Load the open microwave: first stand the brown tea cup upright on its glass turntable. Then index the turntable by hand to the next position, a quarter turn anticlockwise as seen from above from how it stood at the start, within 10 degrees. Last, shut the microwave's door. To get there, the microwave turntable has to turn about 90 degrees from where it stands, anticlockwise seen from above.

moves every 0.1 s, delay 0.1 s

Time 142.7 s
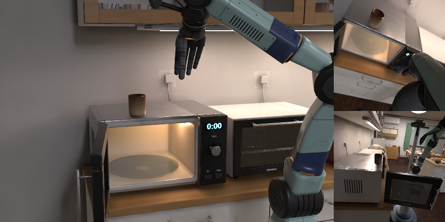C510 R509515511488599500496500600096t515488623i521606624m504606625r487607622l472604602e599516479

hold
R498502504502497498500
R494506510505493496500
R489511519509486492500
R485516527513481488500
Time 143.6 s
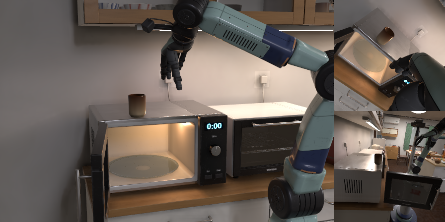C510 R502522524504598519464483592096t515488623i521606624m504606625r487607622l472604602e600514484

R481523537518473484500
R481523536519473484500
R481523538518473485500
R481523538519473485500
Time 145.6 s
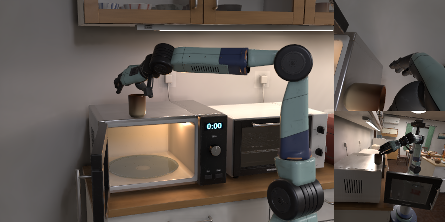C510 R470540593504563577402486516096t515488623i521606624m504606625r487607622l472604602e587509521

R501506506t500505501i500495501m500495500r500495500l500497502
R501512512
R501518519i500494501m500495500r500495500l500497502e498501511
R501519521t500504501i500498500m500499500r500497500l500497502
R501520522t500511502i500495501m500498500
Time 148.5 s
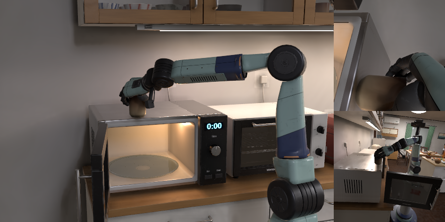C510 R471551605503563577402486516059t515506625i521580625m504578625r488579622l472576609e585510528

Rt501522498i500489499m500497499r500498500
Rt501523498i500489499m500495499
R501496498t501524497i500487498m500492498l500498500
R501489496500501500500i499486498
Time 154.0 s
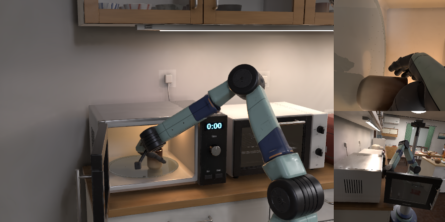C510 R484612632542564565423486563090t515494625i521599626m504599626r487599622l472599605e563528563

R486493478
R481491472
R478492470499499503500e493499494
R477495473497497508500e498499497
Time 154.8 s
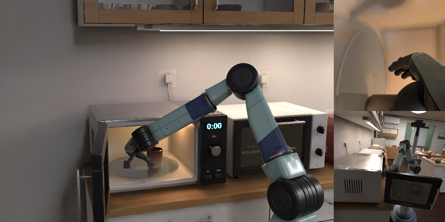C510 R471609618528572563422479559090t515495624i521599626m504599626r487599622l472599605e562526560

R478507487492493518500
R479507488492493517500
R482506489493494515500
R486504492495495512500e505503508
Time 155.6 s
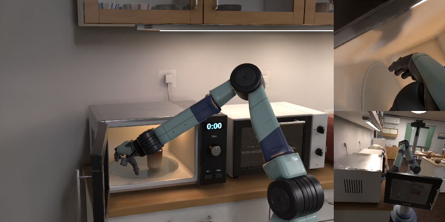C510 R460613611497584554424463554090t515494624i521599626m504599626r487599622l472599605e565527563

R500500500
hold
hold
Rt517511502i501506498m500503500r500501500
Rt545535496i503520492m500517498r500509498l499502499
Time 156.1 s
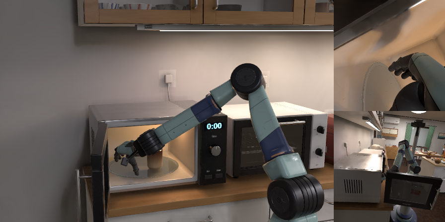C510 R460613611497584554424463554089t518496625i521600625m504600626r487600622l472599605e565527563

Rt557562479i504532483m500534492r498519495l495509495
Rt539580460i505536475m501543482r496535484l492516489
Rt502576454m501535480r496529484l490521482
Rt481551468m501517488r497523483l493514487
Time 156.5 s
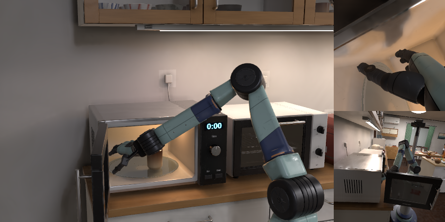C510 R460613611497584554424463554056t579567597i525636605m504640614r484628612l466611598e565527563

Rt485519489i500501499m500505495r499506495l495509490
Rt496500502i496488511m500494504r500500501
Rt496486511i491460526m499453520r501478514l499498502
Rt487474513i492429526m500409502r504428512l505460518
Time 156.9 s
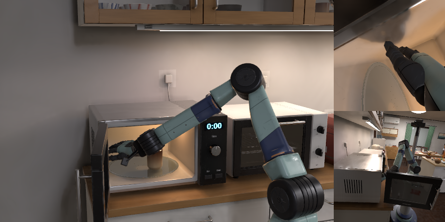C510 R460613611497584554424463554027t562598578i524635606m504646609r483638604l460622587e565527563

Rt474462507i495427514m502409469r507406476l514425502
Rt467459495i499444500m503443453r506429450l516426470
Rt474469492i500473496m502482468r504472453l506458456
Rt486484494l504490470
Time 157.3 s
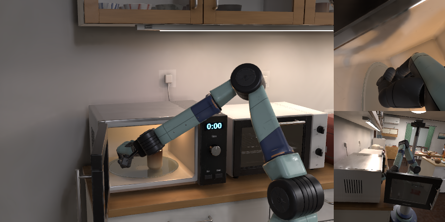C510 R460613611497584554424463554000t532556586i516554626m506545583r490541578l473541579e565527563

Rt495495498i501495499m500499494r500500494l503500490
R500501500t498498499i500498499l501500497
R500508500t498498499i500498499
R500515500
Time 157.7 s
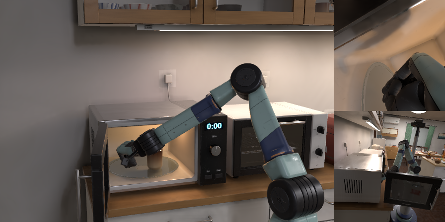C510 R460613611497584554424463554000t523544582i517548624m506543575r490540566l477538560e565527563

R500519500t499500499i500502501
R500518500i500502501
R500514501
R500511500
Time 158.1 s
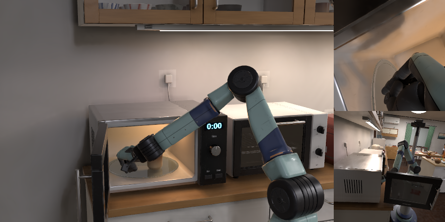C510 R460619611497584554424463554000t521544581i518548624m506543574r490540566l477538560e563529565

R504507499500501500500
R509504496500502500500
R517503494500504500500
R524503493500506500500i500498499
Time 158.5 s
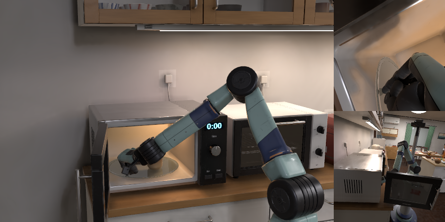C510 R461621610497584554425462554000t521544581i517550625m506543574r490540566l477538560e562530566

R531503494500508500500i500497499
R537503496500509499500e513490491
R541503499499510499500i500497499
R543503504499510499500
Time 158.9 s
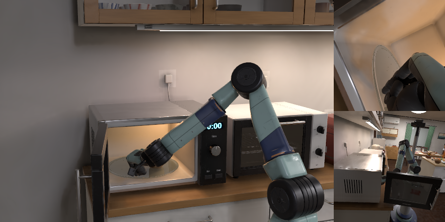C510 R471621608501584555430462560000t521544581i517548625m506543574r490540566l477538560e566527562

R542503508499510499500
R541504513500510499500
R539504517500511499500
R538504522500511499500e513496498
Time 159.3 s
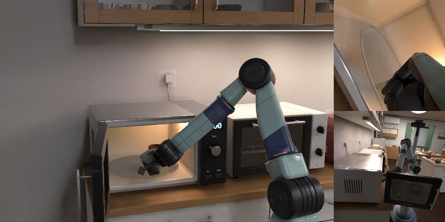C510 R487620611508584554438462569000t521544581i517546624m506543574r490540566l477538560e572522558

R535504525499510499500e512498502
R531504527499510500500
R525504526499508500500i500501500
R519504523499507500500
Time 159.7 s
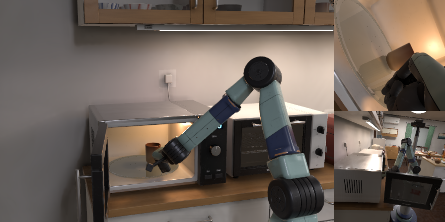C510 R497620620514584553446462575000t521544581i517547624m506543574r490540566l477538560e576521558

R513504518500505499500i500499500
R508504512500504499500i499502501
Ri500501500
R502502503499501500500i500498499
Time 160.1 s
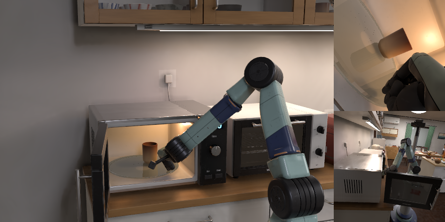C510 R501621624517584552449462577000t521544581i517550625m506543574r490540566l477538560e576522559

R501496501i500497499
R501490500i500499500
R501484500
R500481500
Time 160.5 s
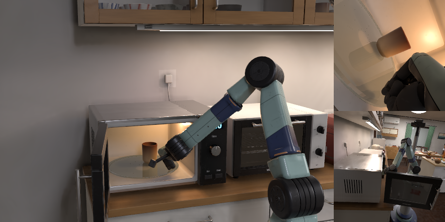C510 R501618624517584551450463578000t521544580i517547624m506543574r490540566l477538560e577521557

R500485500
hold
hold
hold
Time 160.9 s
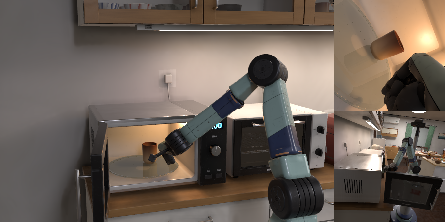C510 R501615624517584551450463578000t521544580i517548624m506543574r490540566l477538560e578519554

hold
R499496489500499500500
R497490476499498500500
R495483459498496501500e510487471
R494478448498494501500e513484461
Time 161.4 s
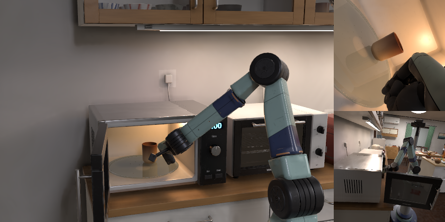C510 R500613620516584551449463577000t521544580i517548625m506543574r490540566l477538560e579518552

R493475440497493501500e516483453
R491473437497492501500
R488470438495491501500
R485468440494488501500
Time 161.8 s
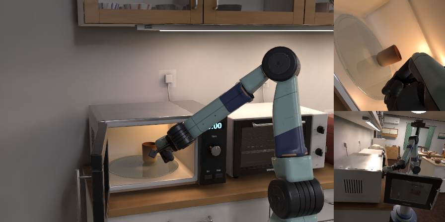C510 R497603598510586549442465573000t521544580i517548625m506543574r490540566l477538560e585511533

R482466442494486502500
R480465443493485502500
R480464444493485502500
R479463444493484502500
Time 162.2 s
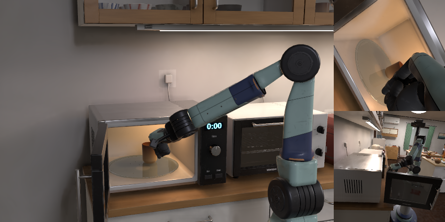C510 R491592578501590544431469566000t521544580i517548625m506543574r490540566l477538560e592509512

R479463444493484503500
R478463444493484503500
R479464444493484503500
R479464444493484502500
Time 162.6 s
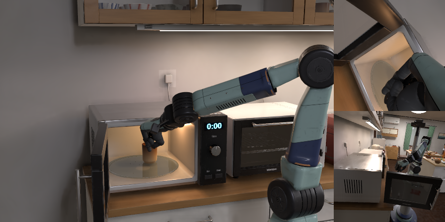C510 R483579559491593536421471554000t521544580i517548625m506543574r490540566l477538560e599510499

R479464444493484502500
R479464444493484502500
R479464444492485502500
R479465445492484502500
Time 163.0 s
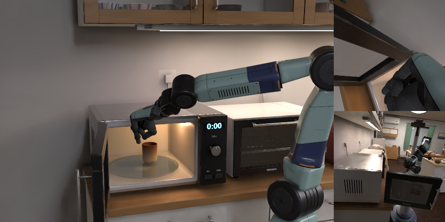C510 R476567540482595527413472541000t521544580i517548625m506543574r490540566l477538560e603511498

R476466446493484502500
R472468449493484502500
R459475459493485502500
R447484471493486502500
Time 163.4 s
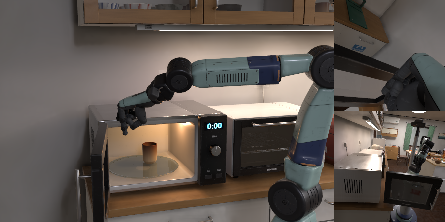C510 R468557523477596517408473528000t521544580i517548625m506543574r490540566l477538560e603510502

R438495483494487502500
R438502489495489502500
R450514494496492502500e451505542
R466523496497494502500
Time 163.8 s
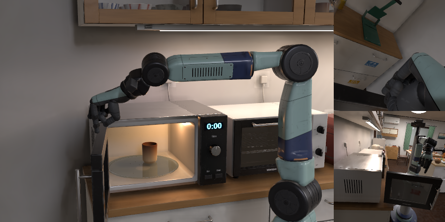C510 R448555517474596507405474517000t521544580i517548625m506543574r490540566l477538560e587509518

R483529498
R495529500
R500521500
hold
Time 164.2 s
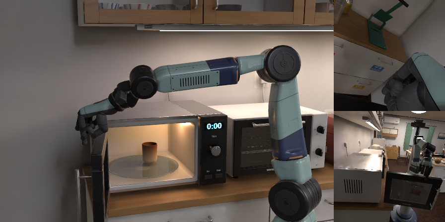C510 R442564516473596504405473513000t521544580i517548625m506543574r490540566l477538560e577511525

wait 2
R500500500
hold
R504500501
R512500502500501500500
R521500503500503501500
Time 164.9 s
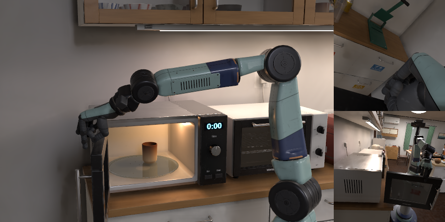C510 R443566516473596504405472513000t521544580i517548625m506543574r490540566l477538560e578511525

R527501503501504501500
R533501505501506501500
R541501508501508501500
R549500513501510503500
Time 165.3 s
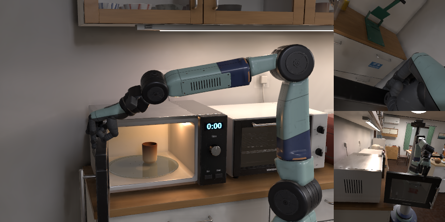C510 R450566517472596505406471517000t521544580i517549625m506543574r490540566l477538560e586509518

R557500518501513503500
R560500524501514504500e555512442
R561500530501516504500
R558500536502516504500i500498499
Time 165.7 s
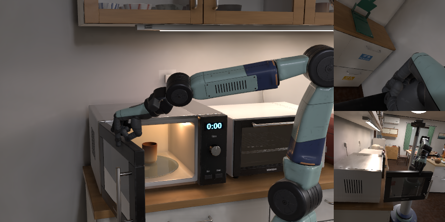C510 R468566523469595510410467529000t521544580i517549625m506543574r490540566l477538560e604511501

R555500541502516503500i500499500
R551501546502515503500
R546501550502515503500i500498499
R541501554502516503500i500498499
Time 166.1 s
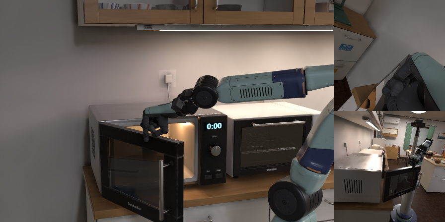C510 R487566536467593518419462544000t521544580i517548625m506543574r490540566l477538560e618517487

R536501558503516503500i500499500
R530500561503516503500
R525500563504516503500i500502501
R518500563503516503500i500501500
